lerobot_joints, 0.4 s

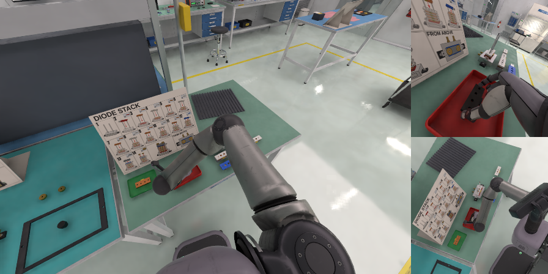R joints 91 5 49 103 57 90 15, 452 -14 26, 45 11 -88, 23 -97 0, 42, tips 12 1 105, 13 74 106, 6 38 53, -9 36 47. Torso joints 807. Base. Head -18 52. Camera 123 -24 673, 58 -19 -79, -31 -95 0
{"j1.pos": 91.3, "j2.pos": 5.4, "j3.pos": 49.2, "j4.pos": 102.9, "j5.pos": 57.0, "j6.pos": 89.5, "j7.pos": 15.5, "grip.pos": 52, "thumb_x.pos": 11.9, "thumb_y.pos": 1.2, "thumb_z.pos": 104.9, "index_x.pos": 12.6, "index_y.pos": 74.2, "index_z.pos": 105.5, "middle_x.pos": 5.7, "middle_y.pos": 38.0, "middle_z.pos": 53.0, "ring_x.pos": -8.7, "ring_y.pos": 35.9, "ring_z.pos": 47.4, "t1.pos": 806.8, "forward.pos": 0.0, "left.pos": 0.0, "turn_left.pos": 0.0, "pan.pos": -18.0, "tilt.pos": 52.0}

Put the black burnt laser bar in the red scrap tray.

{"j1.pos": 90.5, "j2.pos": 5.0, "j3.pos": 48.8, "j4.pos": 101.9, "j5.pos": 56.6, "j6.pos": 89.1, "j7.pos": 15.6, "grip.pos": 33, "thumb_x.pos": 13.4, "thumb_y.pos": 19.4, "thumb_z.pos": 104.7, "index_x.pos": 13.9, "index_y.pos": 57.3, "index_z.pos": 105.1, "middle_x.pos": 5.7, "middle_y.pos": 38.0, "middle_z.pos": 53.0, "ring_x.pos": -8.7, "ring_y.pos": 35.5, "ring_z.pos": 48.1, "t1.pos": 806.8, "forward.pos": 0.0, "left.pos": 0.0, "turn_left.pos": 0.0, "pan.pos": -18.0, "tilt.pos": 51.9}
